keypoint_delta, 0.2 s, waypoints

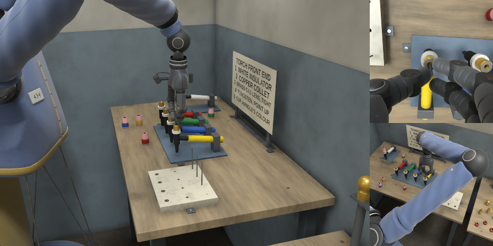R -35 450 1185, -4 100 3, -25 -4 97, 0, tips 0 -11 176, 15 10 178, -15 8 177. Base. Camera 611, -1 37 93, 100 2 0

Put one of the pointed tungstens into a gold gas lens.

R500500500503501487497499512t500492500i500507500m500508500 B500500500
